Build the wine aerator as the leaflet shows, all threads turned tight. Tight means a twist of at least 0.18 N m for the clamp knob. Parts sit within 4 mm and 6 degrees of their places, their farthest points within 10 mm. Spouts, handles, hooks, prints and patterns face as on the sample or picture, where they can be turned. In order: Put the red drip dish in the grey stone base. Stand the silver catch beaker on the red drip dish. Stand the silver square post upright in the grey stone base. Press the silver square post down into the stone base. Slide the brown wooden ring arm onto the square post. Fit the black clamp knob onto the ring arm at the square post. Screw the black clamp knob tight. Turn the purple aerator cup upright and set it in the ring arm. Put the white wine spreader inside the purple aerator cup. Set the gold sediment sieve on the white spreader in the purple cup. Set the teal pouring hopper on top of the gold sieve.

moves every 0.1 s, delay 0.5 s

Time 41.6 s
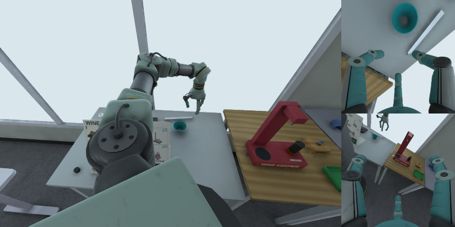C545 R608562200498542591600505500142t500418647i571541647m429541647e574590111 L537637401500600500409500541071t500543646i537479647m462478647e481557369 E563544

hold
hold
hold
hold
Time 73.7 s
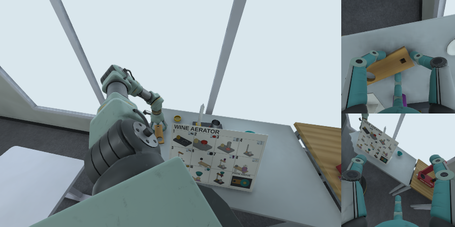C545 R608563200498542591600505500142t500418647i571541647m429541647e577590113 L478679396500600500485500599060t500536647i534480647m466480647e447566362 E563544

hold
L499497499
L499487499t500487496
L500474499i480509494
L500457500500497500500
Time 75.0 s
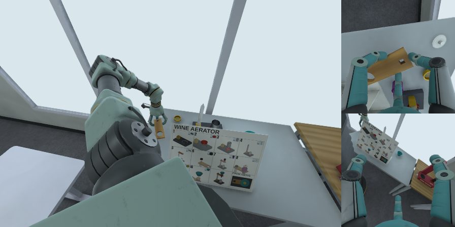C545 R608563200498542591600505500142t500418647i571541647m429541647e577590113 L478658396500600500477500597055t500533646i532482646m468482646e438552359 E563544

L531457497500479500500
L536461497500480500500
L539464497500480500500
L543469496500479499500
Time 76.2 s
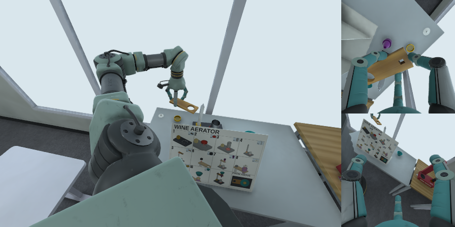C545 R608563200498542591600505499142t500418647i571541647m429541647e577590113 L511614394500600500416500554055t500533646i532482646m468482646e450557364 E563544

L553496495500485500500e553499503
L542512497500489500500e543503501
L526525498t500489497m522508493e525514498
L511530499500497499500e511517498
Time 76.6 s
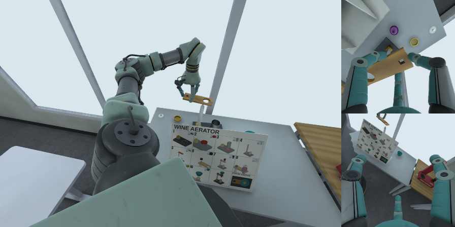C545 R608563200498542591600505499142t500418647i571541647m429541647e577590113 L529607393500600499405500530055t500532646i531481646m468481646e467561368 E563544

L502525499
L499514500
hold
hold
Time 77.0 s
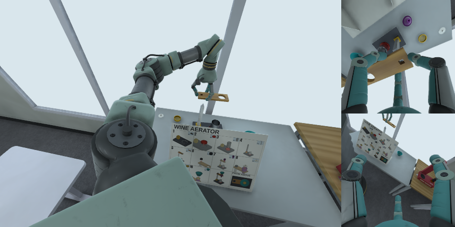C545 R608563200498542591600505499142t500418647i571541647m429541647e576591113 L546607392500600499401500512055t500532646i531481646m468481646e481563369 E563544

hold
L499500498501501500500
L498502497
L497504497501501499500
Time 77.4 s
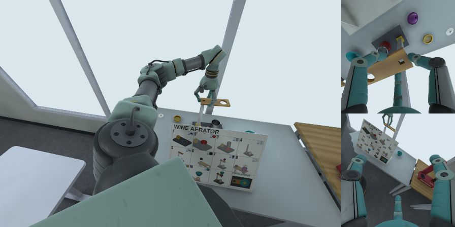C545 R608562200498542591600505500142t500418647i571541647m429541647e577590113 L548615392501600499401501511055t500532646i531481646m468481646e482566368 E563544

L497506498t500490497i478508492m523507493
L498506499
L500504500
hold
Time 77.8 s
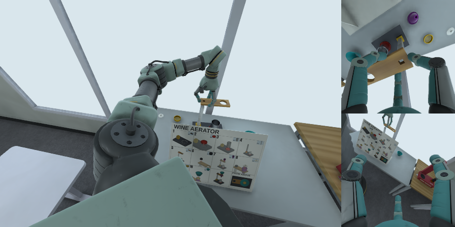C545 R608563200498542591600505500142t500418647i571541647m429541647e577590113 L548616392501600500401501512055t500532646i531481646m468481646e481567368 E563544

hold
hold
hold
hold
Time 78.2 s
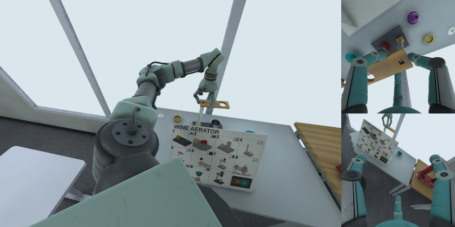C545 R608562200498542591600505500142t500418647i571541647m429541647e577590113 L547618392501600500401501512055t500532646i531481646m468480646e481568368 E563544

hold
L498499499
hold
Li478507493
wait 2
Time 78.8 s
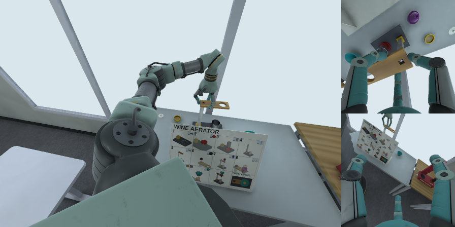C545 R608562200498542591600505500142t500418647i571541647m429541647e577590113 L548619392501600500401501512055t500532646i531481646m468480646e481568368 E563544

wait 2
L499500500500499500500
L499502500t500491498m523507493
L499504499
L499505499
L499506499
L499506499
L499504499
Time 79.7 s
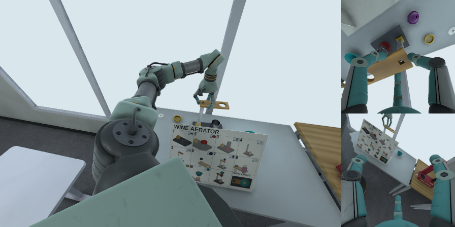C545 R608562200498542591600505500142t500418647i571541647m429541647e577590113 L547619392501600500401501512055t500532646i531481646m468480646e481568368 E563544

hold
hold
L499500499t500494498i483506495m517506495
Lt500498500i494502499m506502499
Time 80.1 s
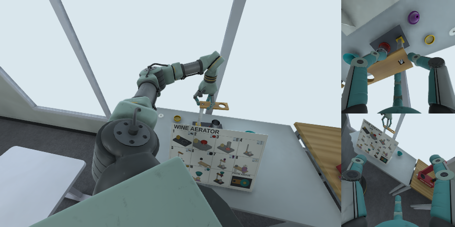C545 R608562200498542591600505500142t500418647i571541647m429541647e577590113 L547621392501600500401501511055t500532646i531481646m468480646e480570368 E563544

Lt500501500i501500500m499500500
Lt500502500i502499500m498499500
L499498500t500503500i502498500m498498500
L499496500t500504500i503498500m497498500
L499489499t500514500i510495500m490495500
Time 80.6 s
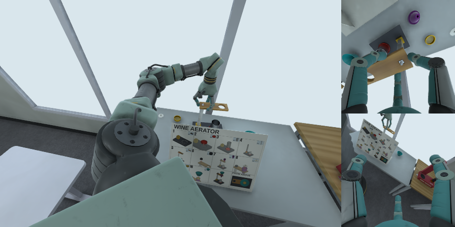C545 R608563200498542591600505500142t500418647i571541647m429541647e577590113 L547622392501600500401501511056t500532646i532481646m467480646e481570368 E563544

L498482499m493496500
L499471499i505498500m496498500
L499465500m499500500
L499463500
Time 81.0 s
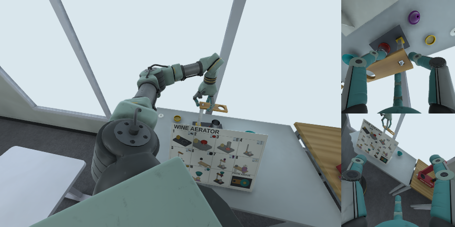C545 R608563200498542591600505500142t500418647i571541647m429541647e577590113 L547622392501600500401501511063t500536646i535479647m464478647e481570368 E563544

L499467499
L499473499
L499480499
L499488500
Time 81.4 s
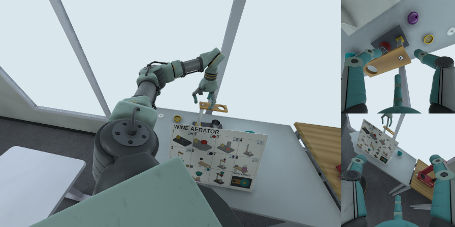C545 R608562200498542591600505500142t500418647i571541647m429541647e577590113 L547614392501600500401501511081t500548646i542475647m458475647e481566368 E563544

hold
hold
hold
hold
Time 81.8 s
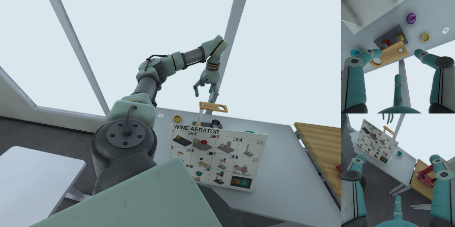C545 R608563200498542591600505500142t500418647i571541647m429541647e577590113 L547604392501600500401501511081t500548646i542476647m458475647e481561369 E563544

B500500504
B500500512
B500500521
B500500529
B500500537
B500501545
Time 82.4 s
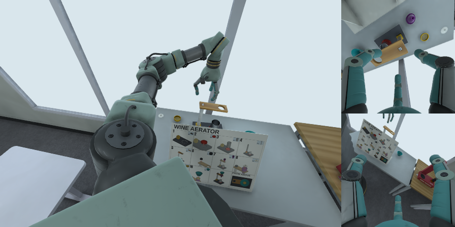C545 R608562200498542591600505500142t500418647i571541647m429541647e577590113 L547603392501600500401501511081t500548646i542476647m458475647e481560369 E563544

B500501553
B500500559
B500500565
B500500570
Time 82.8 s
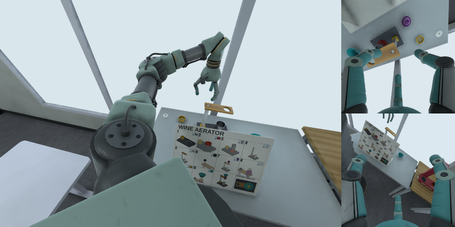C545 R608563200498542591600505500142t500418647i571541647m429541647e577590113 L547603392501600500401501511081t500548646i542476647m458475647e482560369 E563544

B501501575
B501501579
B500501581
B500500583
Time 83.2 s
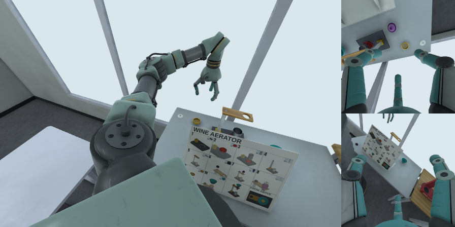C545 R608562200498542591600505500142t500418647i571541647m429541647e579590115 L547603392501600500401501511081t500548646i542476647m458475647e478560368 E563544

B500500584
B500500585
B500501584
B500501582
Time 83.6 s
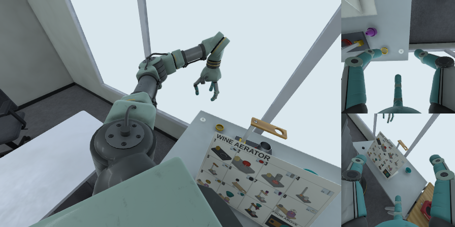C545 R608563200498542591600505500142t500418647i571541647m429541647e580590115 L547603392501600500401501511081t500548646i542476647m458475647e477560368 E563544

B500501579
B500500576
B500500572
L499498498 B500500566
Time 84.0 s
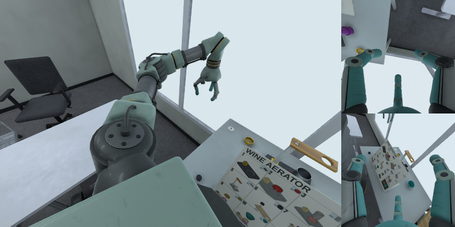C545 R608562200498542591600505500142t500418647i571541647m429541647e580590115 L547603392501600500401501511081t500548646i542476647m458475647e477560368 E563544

B500500560
B500500554
B500500548
B501501540
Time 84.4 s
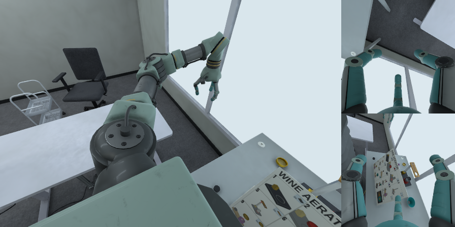C545 R608562200498542591600505500142t500418647i571541647m429541647e580590115 L547603392501600500401501511081t500548646i542476647m458475647e478560368 E563544

B501501531
B500500522
B499500514
hold
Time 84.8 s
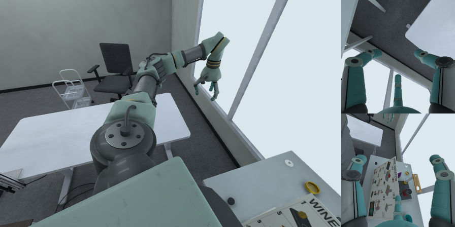C545 R608562200498542591600505500142t500418647i571541647m429541647e579590114 L547603392501600500401501511081t500548646i542476647m458475647e479560369 E563544

hold
hold
hold
hold
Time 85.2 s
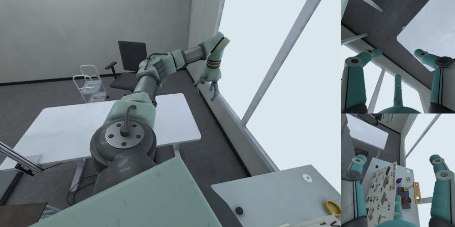C545 R608562200498542591600505500142t500418647i571541647m429541647e577590112 L547603392501600500401501511081t500548646i542476647m458475647e481560368 E563544

hold
hold
E499500
E487500
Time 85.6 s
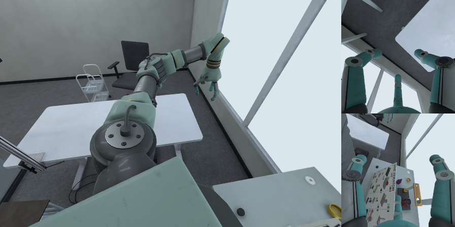C545 R608563200498542591600505500142t500418647i571541647m429541647e577590113 L547603392501600500401501511081t500548646i542476647m458475647e482560369 E563544

E464500
E433499
E403499
E376499
E355500
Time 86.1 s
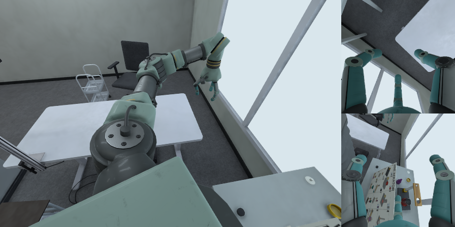C545 R608562200498542591600505500142t500418647i571541647m429541647e577590113 L547603392501600500401501511081t500548646i542476647m458475647e481560369 E563544

E340500
E335500
E338499
E349499
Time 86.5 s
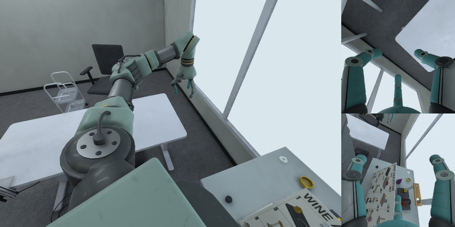C545 R611563232472542586596505528142t500418647i571541647m429541647e606590140 L498603399501600500402501482081t500548646i542476647m458475647e442560358 E547544

E368499
E394500
E425500
hold
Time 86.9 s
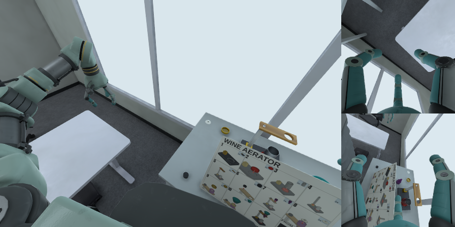C545 R584563300425542551558505582142t500418647i571541647m429541647e638590225 L392603361501600501434501425081t500548646i542476647m458475647e373560294 E508544

hold
hold
hold
hold
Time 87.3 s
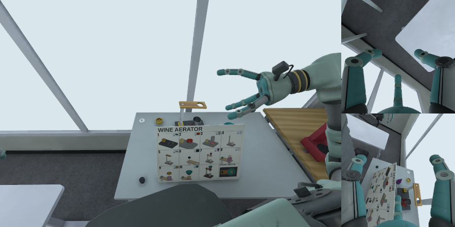C545 R534563334409542504506505600142t500418647i571541647m429541647e619591298 L338603285500600501483501401081t500548646i542476647m458475647e357560218 E477544

hold
hold
R491506499t500506500i495497500m505497500
R480514500501500499500t500512500i490494500m510494500
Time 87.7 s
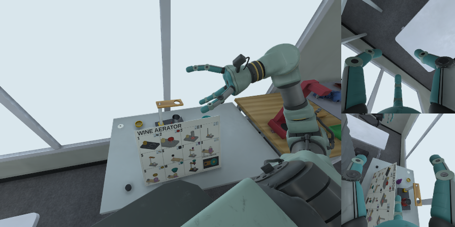C545 R523563337409542494496505600142t500418647i571541647m429541647e611591309 L333603268500600501493501400081t500548646i542476647m458475647e359560203 E471544

R466524501502499497500t500511500i490494500m510494500
R457530501503499495500t500509499i491495499m509495499
R451534501505498492500t500506500i491495500m509495500e479498524
R450535501507497489500t500505500i490495500m510495500e471496531
R450535500508496486500t500506500i490494500m510494500e464496536
R451535498509495485500t500507500i490494500m510494500e457497537
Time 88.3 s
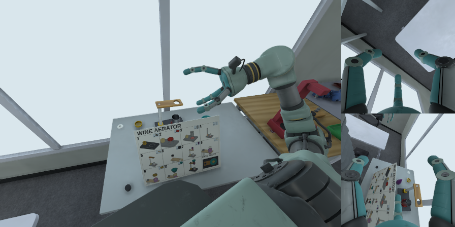C545 R518566337410543494496505600130t500427647i563536647m437536647e609591311 L333603268500600501493501400081t500548646i542476647m458475647e359560203 E471544

R452535494509494484500t500508500i490494500m510494500e451499536
R453535491509494484500t500508500i490494500m510494500e448501533
R455535487509494484500t500508500i490494500m510494500e444500530
R457535483508493484500t500508500i490494500m510494500e442501526
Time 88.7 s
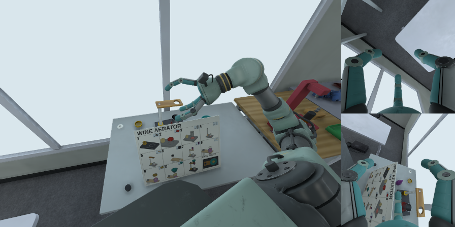C545 R501579338415553494493499600107t500435647i552530647m448530647e600590321 L333603268500600501493501400081t500548646i542476647m458475647e359560203 E471544

R458536478508493484500t500508500i489494500m511494500
R460536475507493484500t500511500i495497500m505497500
R463536471507492484500t500512500i495497500m505497500
R465535468506492484500t500512500
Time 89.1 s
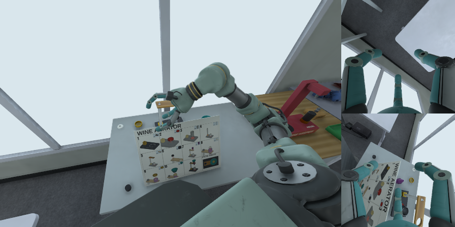C545 R484592336427569495485491598082t500445647i540523647m460523647e582590332 L333603268500600501493501400081t500548646i542476647m458475647e359560203 E471544

R468535465506491483500t500503499i494496498m506496498
R470536463505492483500t500513496i481489492m519489492
R473538463505491484500t500504499i496498499m504498499e438494500
R475541465504491484500t500513497i489494496m511494496e441491498
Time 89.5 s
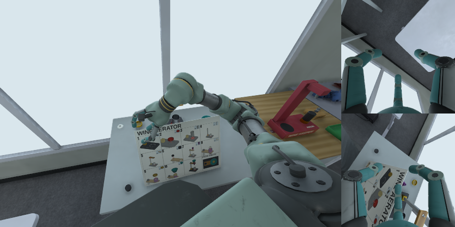C545 R467608327445584496472486595057t500459647i530517647m470517647e562590340 L333603268500600501493501400081t500548646i542476647m458475647e360560203 E471544

R478544469504491484500t500497502i510506504m490506504e445491495
R481548473503491484500e447493491
R484552478503491484500e451499487
R487555482502491485500i505503501m495503501
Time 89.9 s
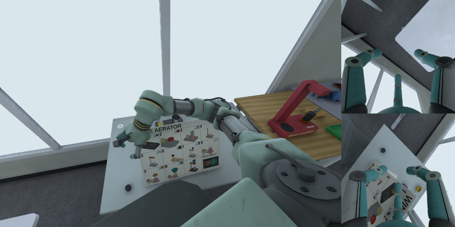C545 R457620316462592497461486591032t500469645i518510643m482510643e539588342 L334603268500600501493501400081t500548646i542476647m458475647e360560203 E471544

R491558486502492487500
R494559490501494490500e473517481
R498555494501496493500
R500547498
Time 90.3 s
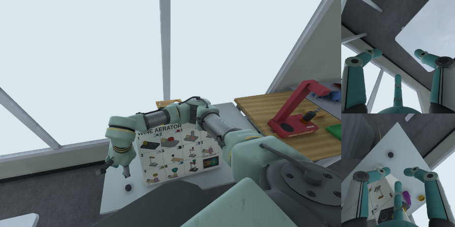C545 R450637306482598499448491585042t500469646i525514646m476514646e520586339 L334603268500600501493501400081t500548646i542476647m458475647e360560203 E471544

R501537499500499499500
R501527500500499500500
R501515500
hold
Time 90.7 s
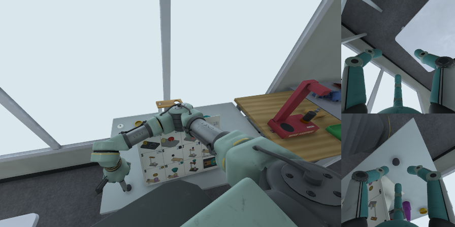C545 R447658301498600500440499580048t500468646i528516647m472516647e509591333 L334603268500600501493501400081t500548646i542476647m458475647e360560203 E471544

R501500499
hold
hold
hold
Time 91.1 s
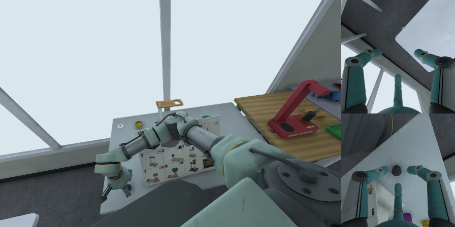C545 R446671301500600500439500579048t500468646i528516647m472516647e509597329 L334603268500600501493501400081t500548646i542476647m458475647e360560203 E471544

hold
R502497500
hold
hold
R502498499
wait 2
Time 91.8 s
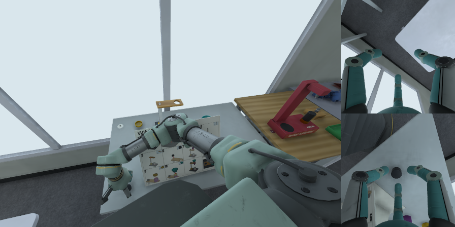C545 R446672301500600500438500579048t500468646i528516647m472516647e509597329 L334603268500600501493501400081t500548646i542476647m458475647e360560203 E471544

R504506501t500503500i497498500m503498500
R506512503t500505500i496497500m504497500
R507516503i496498500m504498500
R504514502t500505500i496498500m504498500
R502509500t500505500i496498500m504498500
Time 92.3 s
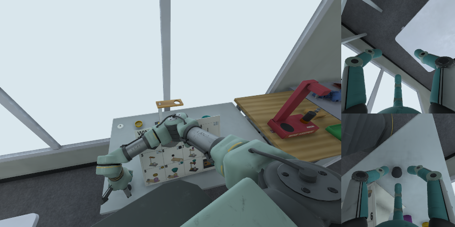C545 R447672301500600500438500579048t500468646i528516647m472516647e509597330 L334603268500600501493501400081t500548646i542476647m458475647e360560203 E471544

Rt500505500i496498500m504498500
Rt500505500i496497500m504497500
Rt500505500i496497500m504497500
Rt500505500i496497500m504497500
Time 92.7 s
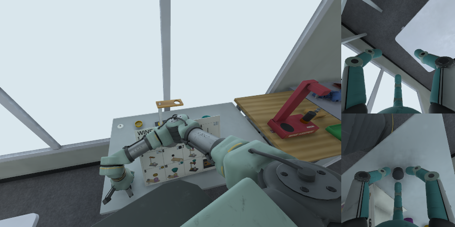C545 R448677302500600500438500579038t500473646i524514647m476514647e510599329 L334603268500600501493501400081t500548646i542476647m458475647e360560203 E471544

Rt500501500i499500500m501500500
Rt500507497i489494495m511494495
Rt500515492i480489488m520488488
Rt500521488i473485482m527485482
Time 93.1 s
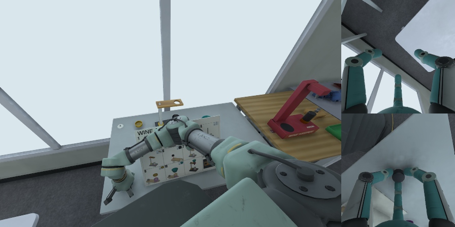C545 R448678302500600500438500579027t500480647i519511647m481511647e511600328 L334603268500600501493501400081t500548646i542476647m458475647e360560203 E471544

Rt500520489i475485483m526485483
hold
R501496500
R501486500
R501473500500501500500
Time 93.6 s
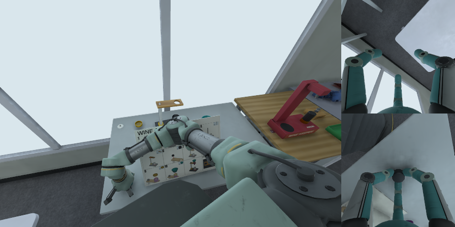C545 R448678302500600500438500579023t500482646i517510646m483510646e510600328 L334603268500600501493501400081t500548646i542476647m458475647e360560203 E471544

R502457500e498478512
R502445500500502500500e498471514
R501436500500503500500e497466515
R501433500500505500500
